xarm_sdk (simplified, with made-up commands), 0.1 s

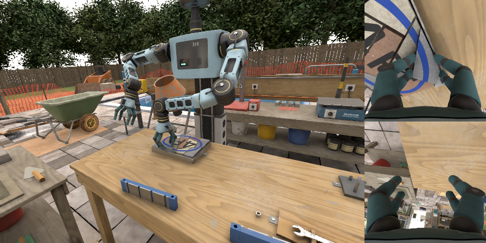R 381 -332 163, 43 -13 -89, -3 99 -16, 90, tips 18 -53 131, 19 53 131, -19 53 131, -19 -53 131. L 345 -51 52, -1 -1 -100, 90 -44 0, 30, tips 19 23 129, 19 -24 130, -19 -32 131, -19 35 131. Base. Camera 943 489 458, -77 -54 -33, -55 83 -7
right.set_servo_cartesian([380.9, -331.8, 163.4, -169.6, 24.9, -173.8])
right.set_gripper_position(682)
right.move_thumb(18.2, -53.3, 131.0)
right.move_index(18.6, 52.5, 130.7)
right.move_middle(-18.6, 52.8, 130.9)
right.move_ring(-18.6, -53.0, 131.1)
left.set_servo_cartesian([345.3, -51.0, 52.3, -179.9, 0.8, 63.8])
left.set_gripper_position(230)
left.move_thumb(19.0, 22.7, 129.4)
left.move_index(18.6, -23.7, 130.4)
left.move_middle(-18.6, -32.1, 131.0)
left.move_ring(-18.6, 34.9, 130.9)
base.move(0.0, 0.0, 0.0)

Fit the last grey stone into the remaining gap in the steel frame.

right.set_servo_cartesian([380.8, -331.8, 163.4, -169.6, 24.9, -173.8])
right.set_gripper_position(686)
right.move_thumb(18.2, -53.5, 131.0)
right.move_index(18.6, 52.9, 130.6)
right.move_middle(-18.6, 53.2, 130.9)
right.move_ring(-18.6, -53.4, 131.0)
left.set_servo_cartesian([345.1, -50.8, 52.4, -179.9, 0.8, 63.8])
left.set_gripper_position(260)
left.move_thumb(19.0, 25.7, 129.4)
left.move_index(18.6, -26.7, 130.4)
left.move_middle(-18.6, -35.1, 131.0)
left.move_ring(-18.6, 37.9, 130.9)
base.move(0.2, 0.0, 0.0)
